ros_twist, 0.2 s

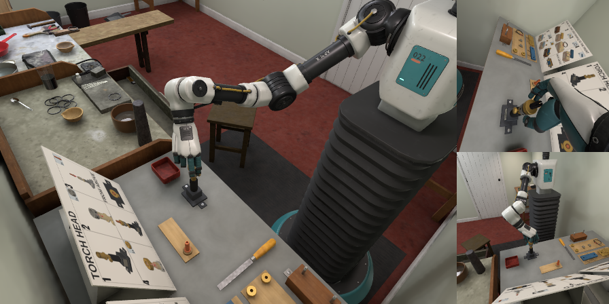R 563 -304 157, -1 0 -100, 44 90 -1, 39, tips 15 20 124, 24 74 126, 6 73 125, -10 40 64, -21 39 59. Base. Camera 887 204 828, -47 -52 -71, -78 63 6

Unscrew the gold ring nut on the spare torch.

twist: {linear: {x: -0.002, y: -0.001, z: -0.002}, angular: {x: -0.01, y: 0.02, z: -1.84}}
gripper: {position: 0.039}
thumb: {thumb_x: 0.000, thumb_y: 0.000, thumb_z: 0.000}
index: {index_x: 0.000, index_y: 0.000, index_z: 0.000}
middle: {middle_x: 0.000, middle_y: 0.000, middle_z: 0.000}
ring: {ring_x: 0.000, ring_y: 0.000, ring_z: 0.006}
little: {little_x: 0.000, little_y: 0.000, little_z: 0.000}
cmd_vel: {linear: {x: 0.000, y: 0.000}, angular: {z: 0.00}}
